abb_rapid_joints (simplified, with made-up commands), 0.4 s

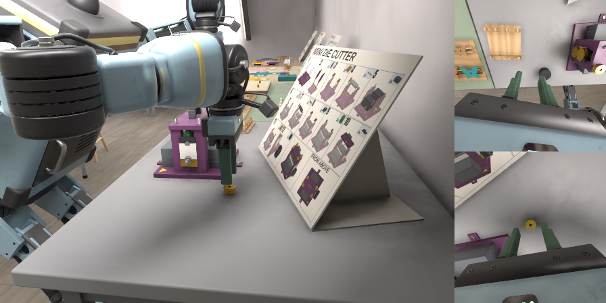R joints 120 40 -90 109 88 -89 -111, 489 -168 45, 0 0 -100, 0 -100 0, 44. L joints 136 56 -78 131 111 -102 -119, 370 227 187, 0 1 -100, -28 -96 -1, 34. Torso joints 332. Base. Camera 607 -793 311, -18 93 -33, 98 17 -4
T_ROB_R: MoveAbsJ [120.4,40.2,-89.7,109.0,88.4,-89.5,-111.0], v10, fine, tool0;
T_ROB_R: g_MoveTo 43.6;
T_ROB_L: MoveAbsJ [135.8,56.0,-78.0,130.8,111.1,-102.5,-118.6], v10, fine, tool0;
T_ROB_L: g_MoveTo 33.9;
Set_torso [331.9];
Set_base [0.0,0.0,0.0];

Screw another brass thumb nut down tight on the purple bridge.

T_ROB_R: MoveAbsJ [117.5,40.1,-91.0,108.6,85.1,-87.2,-111.2], v80, fine, tool0;
